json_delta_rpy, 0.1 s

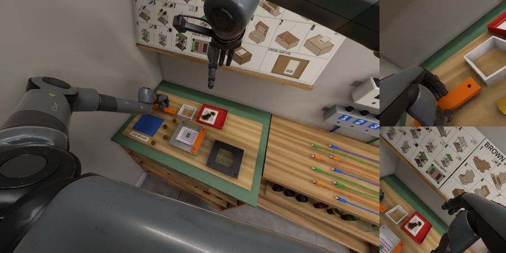R 504 50 453, 0 0 -100, 100 0 0, 96, tips 17 -13 122, 29 106 123, 6 107 125, -18 107 121. L 642 339 46, 0 0 -100, -100 6 0, 26, tips 17 -25 123, 25 -68 124, 6 -68 124, -13 -41 58. Base. Head 16 56. Camera 120 20 711, 54 15 -83, 28 -96 0

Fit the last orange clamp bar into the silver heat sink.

{"left": {"position": {"x": -12.0, "y": -11.3, "z": 10.3}, "rotation": {"roll": 0.1, "pitch": 0.0, "yaw": 7.2}, "grip": 0.12}}
